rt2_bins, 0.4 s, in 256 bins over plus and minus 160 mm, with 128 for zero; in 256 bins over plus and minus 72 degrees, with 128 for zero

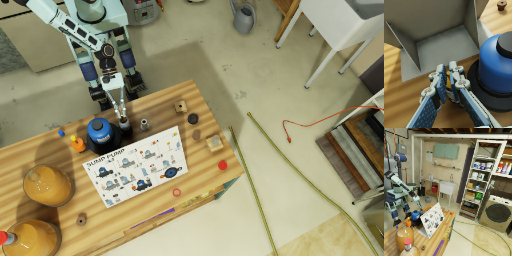R 602 -61 201, 79 -11 -60, -14 -99 0, 8. Base. Camera 1235 -111 1388, -33 24 -91, 44 90 8

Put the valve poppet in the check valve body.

0 128 128 122 128 128 128 255 128 128 128
